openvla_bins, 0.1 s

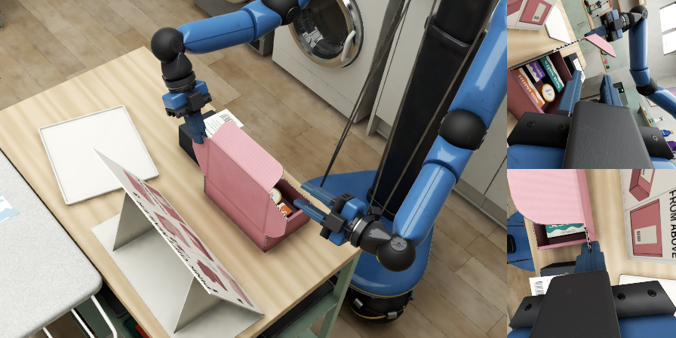R -124 -74 1397, 27 86 43, -75 47 -47, 2. L 108 56 1281, -78 -49 40, 36 -87 -34, 30. Base. Camera 2072, 7 -65 -76

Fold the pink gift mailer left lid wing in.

128 128 128 128 128 128 0 128 127 124 108 135 134 81 128 128 128
